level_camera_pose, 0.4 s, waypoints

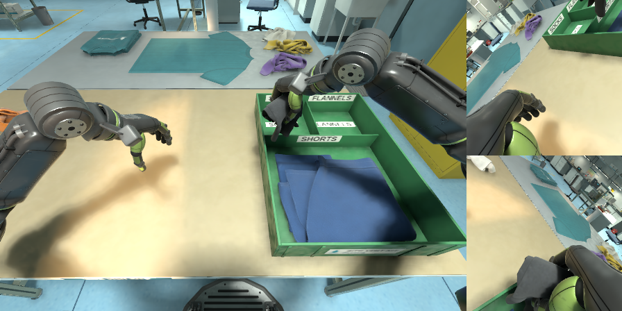R 128 326 413, -4 100 7, -50 -8 86, 18, tips 15 29 124, 21 62 125, 4 62 125, -13 57 122, -27 58 109. L -197 375 323, 0 100 -1, -41 -1 -91, 80, tips 15 1 124, 20 -94 125, 4 -94 125, -13 -95 122, -27 -95 107. Base. Head 0 50. Camera 1334, 0 77 64, 100 0 0
R532581353496600507450492586018t500500500i500500500m500500500r500500500l500500500 L451594331500600499459499409080t500500500i500500500m500500500r500500500l500500500 B500500500 E500500

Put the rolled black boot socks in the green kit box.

R537585374496600506450493586015t500502500i500498499r500499500l500501500 L451594331499600499458499409080t500499500i501500500l500499500
